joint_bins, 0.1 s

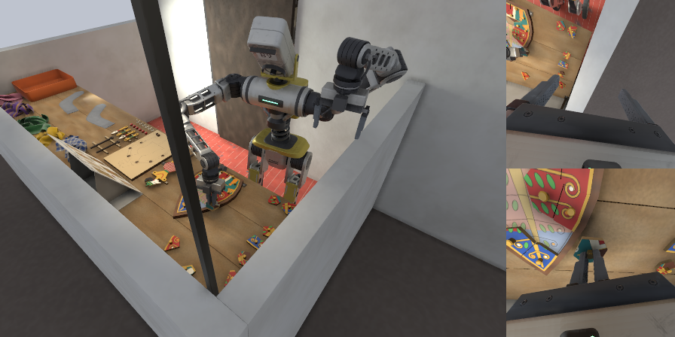R joints 81 28 -104 94 -107 69 -118, 471 -93 84, 15 2 -99, -16 99 0, 11. L joints -13 138 35 80 136 -109 19, 377 339 539, 0 0 -100, 0 100 0, 110. Torso joints 468. Base. Camera 1062 454 960, -65 -37 -66, -49 87 -1

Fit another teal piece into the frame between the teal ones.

128 143 125 150 120 130 145 0 128 128 128 128 128 128 128 255 128 128 128 128
